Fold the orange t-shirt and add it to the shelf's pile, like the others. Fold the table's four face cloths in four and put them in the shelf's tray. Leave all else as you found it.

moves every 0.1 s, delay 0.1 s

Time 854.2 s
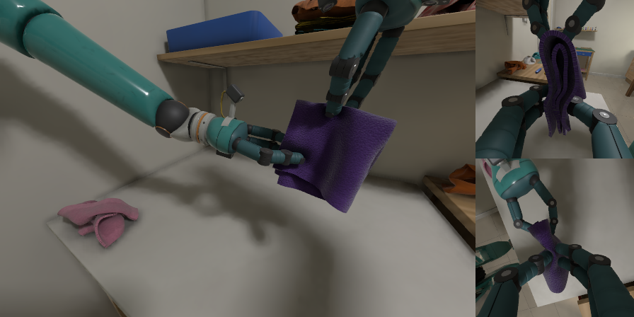C524 R532503306481598509571507570011t500485645i512512646m488514647e595449245 L523521310593517467467500406006t500515646i512492648m488492648e413465312 E526524

Rt500487501m500513500
Rt500494500m500507500
hold
hold
hold
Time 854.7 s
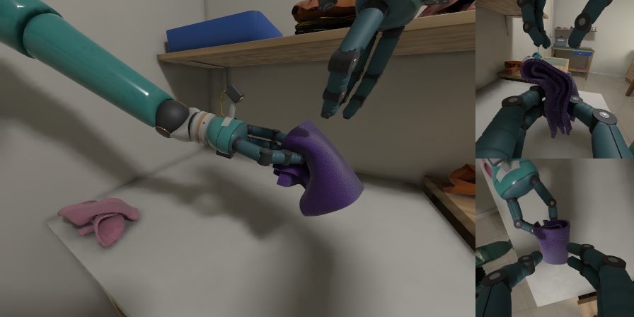C524 R532503306481598509571507570035t500473646i512525646m488526647e595449245 L523521310593517467467500406006t500515646i512492647m488492648e413465312 E526524

hold
hold
hold
hold
hold
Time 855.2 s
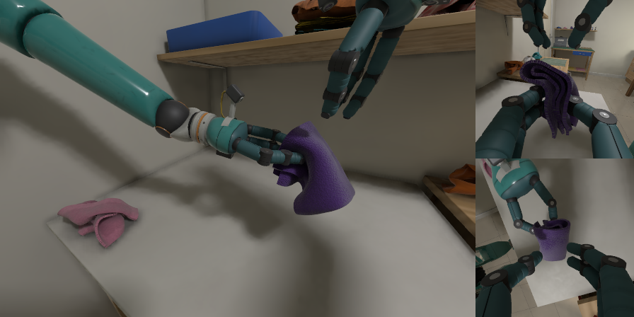C524 R532503306481598509571507570035t500474646i512525646m488526647e595449245 L523521310593517467467500406006t500515646i512492648m488492648e413464312 E526524

hold
hold
R501492499
R502483499501500501500
R505475498
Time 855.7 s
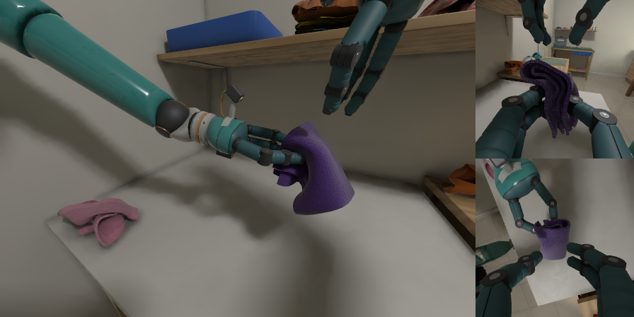C524 R533499305481598510571507570035t500474646i512525646m488526647e595447244 L523521310593517467467500406006t500515646i512492648m488492648e413464312 E526524

R507474496501500502500
R510479495502500503500
R513487493503499504500
R518495490504497505500
R522500487506496507500
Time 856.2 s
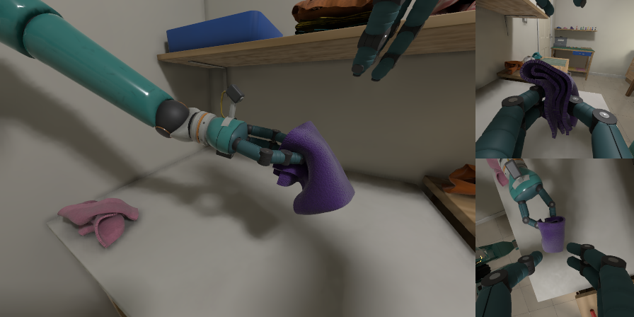C524 R539490302474596514569508572035t500474646i512525646m488526647e602446237 L523521310593517467467500406006t500515646i512492648m488492648e413465312 E526524

R526504484508496508500
R529505482508495508500e531512460
R531506481508495507500
R531507481508496507500
R530509482508495508500
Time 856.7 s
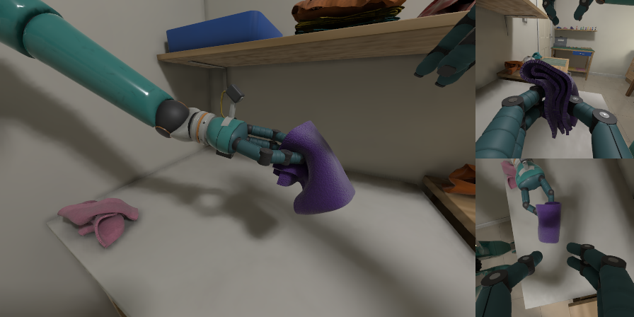C524 R555492293459588525562506578035t500474646i512525646m488526647e618453215 L523521310593517467467500406006t500515646i512492648m488492648e413465312 E526524

R529509483507495508500
R527510485507496507500
R525511487508497505500
R523514489508498505500
R522517490508498505500
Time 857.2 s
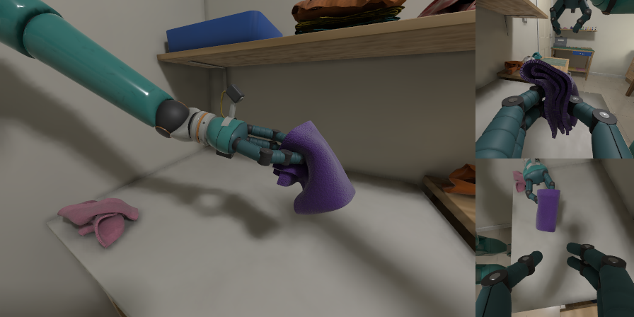C524 R569498286447577535556501583035t500474646i512525646m488526647e625460194 L523521310593517467467500406006t500515646i512492648m488492648e413464312 E526524

R522521490508498505500
R522523491508498505500
R522525492508498505500
R521526493508498505500
R519526494508498504500
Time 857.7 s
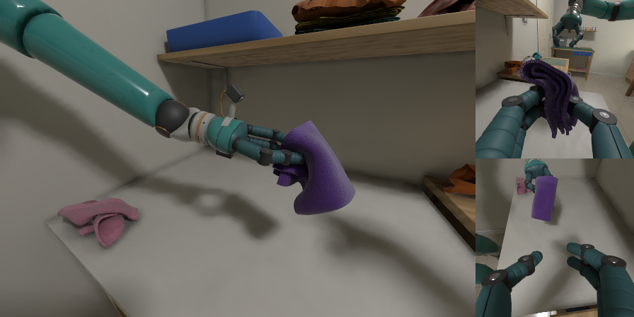C524 R580510281438565544553494584035t500474646i512525646m488526647e626467181 L523521310593517467467500406006t500515646i512492648m488492648e413465312 E526524

R517525495507498503500
R513521496505498503500e499511493
R509516498504499503500
R504509499
hold
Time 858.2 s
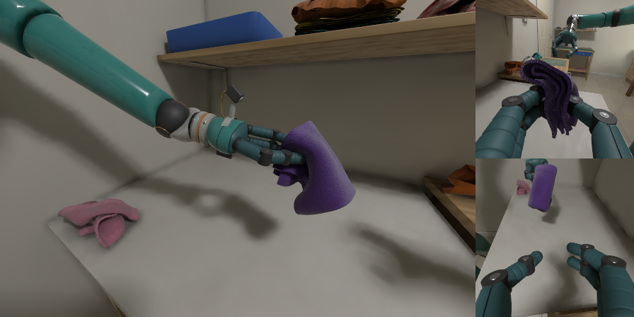C524 R587523279433557548552489585035t500474646i512525646m488526647e626477176 L524524309593517467466500406006t500515646i512492648m488492648e414468311 E526524

hold
hold
hold
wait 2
L498499502502500502500
L496498503504499503500
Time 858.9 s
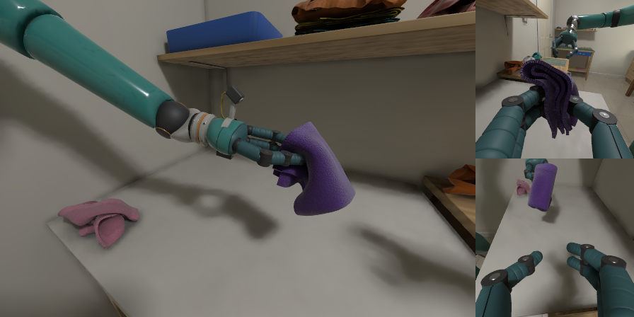C524 R586520280434557548552489585035t500474646i512525646m488526647e626474177 L523521310593518467467500406006t500515646i512492648m488492648e413464311 E526524

L495497505506498505500
L494496506507497506500
L493494508508496507500
L492495508509496508500
L492493508510496508500
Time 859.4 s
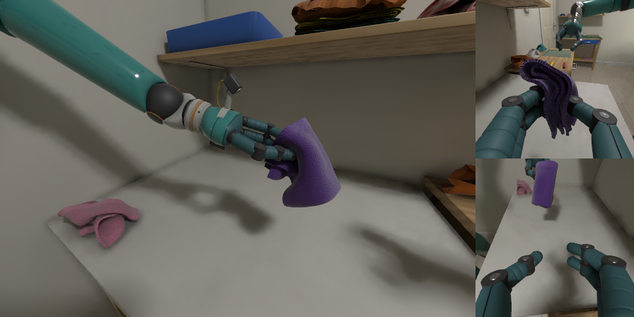C524 R586520280434557548552489585035t500474646i512525646m488526647e626474177 L520520314592532476471509405006t500515646i512492648m488492648e409455309 E526524

L492493508510496508500
L492493508509496508500
L492493508509496508500
L493492507510496508500
L493491507510496508500
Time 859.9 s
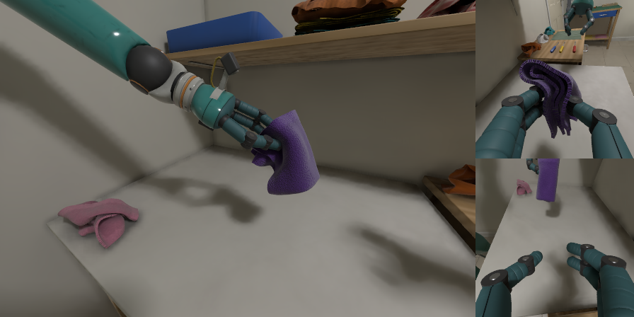C524 R586520280433557548552489585035t500474646i512525646m488526647e626474177 L515516318587548490476523406005t500515646i512492648m488492648e406443305 E526524

L493492508510497508500
L493492508509497508500
L494491507509496508500
L494491507510496508500
L494491507510496508500
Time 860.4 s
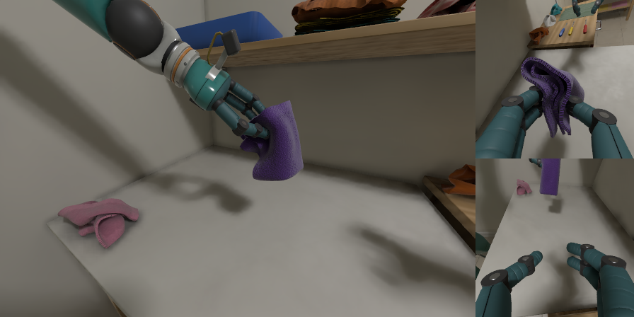C524 R586520280433557548552489585035t500474646i512525646m488526647e626474177 L511512323579561506479537409005t500514646i512492648m488492648e409430301 E526524

L493490508510496507500
L493489508510496507500
L493488509510495506500
L493487509511495506500
L493486510511495506500e503484490
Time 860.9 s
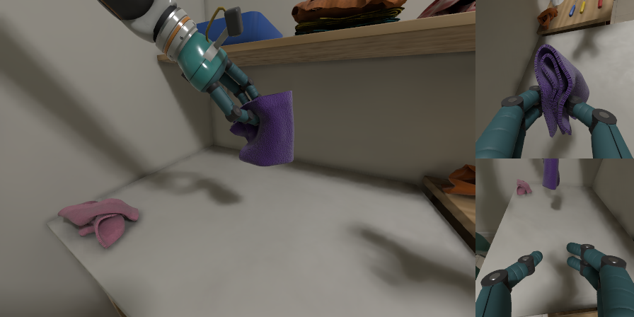C524 R586520280433557548552489585035t500474646i512525646m488526647e626474177 L507506328570567525481551416005t500514646i512492648m488492648e413417295 E526524

L493485510510495506500e500488491
L493486509510495507500e499490492
L494483508511496507500e500489492
L493486508511496506500
L494487508511495506500
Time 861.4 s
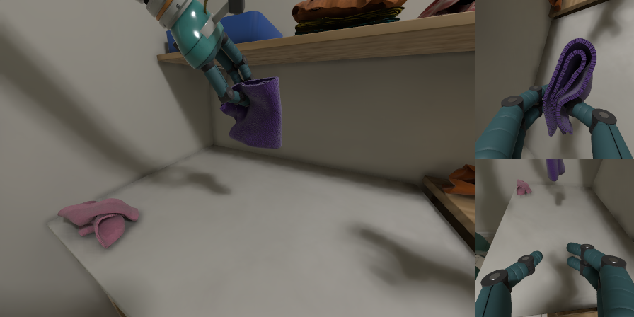C524 R586520279434557548552489585035t500474646i512525646m488526647e626474177 L503498333558568544480565426005t500514646i512492648m488492648e413412290 E526524

L495487507510495506500t500488495e502497497
L496487506510495506500e500501500
L496489504511496506500e499502502
L497488503511498506500e500501501
L496494502508500507500e500502502
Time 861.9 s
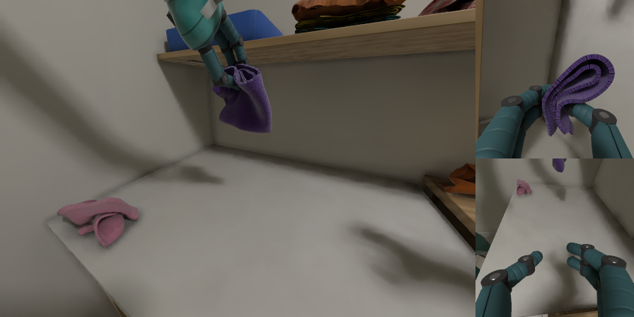C524 R587519280434557548552488585035t500474646i512525646m488526647e626473177 L500490337547563562478576439005t500514645i512491648m488492648e413410289 E526524

L497496501506504509500e497504502
L498491501506507509500e492503499
L497494501505508509500e493503499
L497496501505508508500e493505500
L498494501506508508500e493505500
